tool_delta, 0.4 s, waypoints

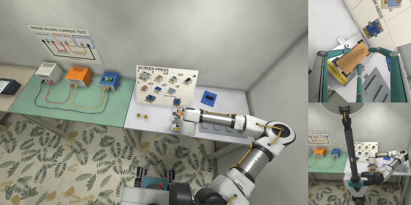R 197 947 430, 9 80 59, 92 -29 25, 66, tips 0 -40 199, 34 20 199, -35 20 200. Base. Camera 993, 0 87 50, 100 0 0

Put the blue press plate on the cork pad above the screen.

R505503492500500500501t500500500i500500500m499500500 B500500500
